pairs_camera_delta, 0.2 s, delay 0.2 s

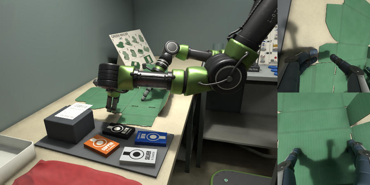R 41 -2 1014, -42 78 47, 25 -40 88, 126, tips 0 -74 145, 12 72 147, -12 74 146. L -100 52 847, -11 68 73, 22 -70 68, 32, tips 0 25 146, 12 -24 147, -12 -24 146. Base. Camera 393, -4 -93 -37

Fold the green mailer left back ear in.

R: position x=+4 y=+16 z=+7 rotation rx=+0.4 ry=+0.5 rz=-0.9 grip=-12 thumb thumb_x=+0 thumb_y=+1 thumb_z=+0 index index_x=+0 index_y=+1 index_z=+0 middle middle_x=+0 middle_y=-8 middle_z=+3 | L: position x=+0 y=+6 z=+17 rotation rx=+0.0 ry=-0.7 rz=-0.3 thumb thumb_x=+0 thumb_y=+0 thumb_z=+0 index index_x=+0 index_y=+0 index_z=-1 middle middle_x=+0 middle_y=+0 middle_z=+0
